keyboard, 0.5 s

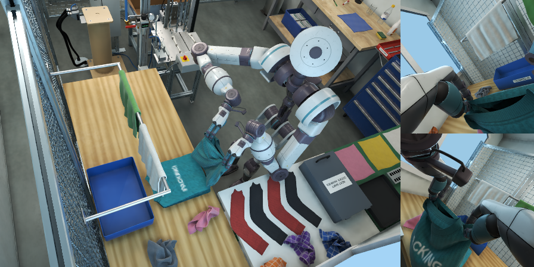R 331 1361 900, -27 88 -39, -50 -48 -72, 2, tips 26 64 150, 29 87 154, 6 85 153. L 404 1353 718, -28 87 -40, 50 49 71, 0, tips 15 -46 153, 31 -62 154, 4 -63 156. Base. Camera 1669, 16 82 55, 98 -19 0

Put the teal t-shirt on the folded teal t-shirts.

R> x2 L> d1 f10 s2 B 1 0 -0.1
